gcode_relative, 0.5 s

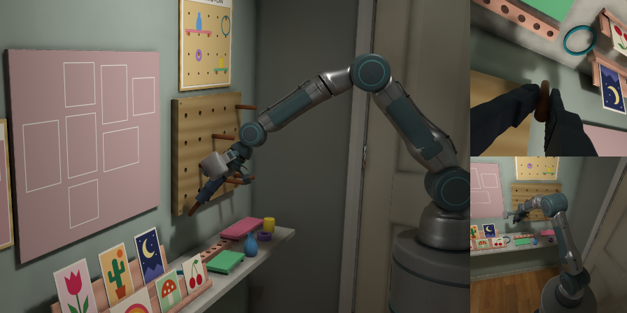R 621 425 226, 45 40 -80, -48 86 16, 14. Base. Camera -457 1544 665, 63 -75 -19, -76 -65 2

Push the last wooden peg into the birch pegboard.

G91 G1 X-4.4 Y-10.7 Z55.9 A8.3 B-17.3 C-6.7 S0.0
